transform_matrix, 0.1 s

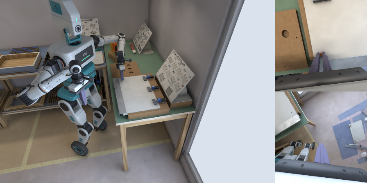R 379 -340 279, 0 0 -100, 0 -100 0, 0. L 304 265 51, 0 0 -100, 61 -80 0, 12. Base. Camera 1002 -919 1028, -32 70 -64, 91 42 1
right matrix: 1.000 0.000 0.002 0.379 0.000 -1.000 -0.003 -0.340 0.002 0.003 -1.000 0.279; gripper: 0.000
left matrix: 0.796 0.605 0.005 0.304 0.605 -0.796 0.001 0.265 0.005 0.002 -1.000 0.051; gripper: 0.012
base: 0.000 0.000 0.000

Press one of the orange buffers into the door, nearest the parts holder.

left matrix: 0.796 0.605 0.001 0.303 0.605 -0.796 0.000 0.264 0.001 0.000 -1.000 0.051; gripper: 0.026
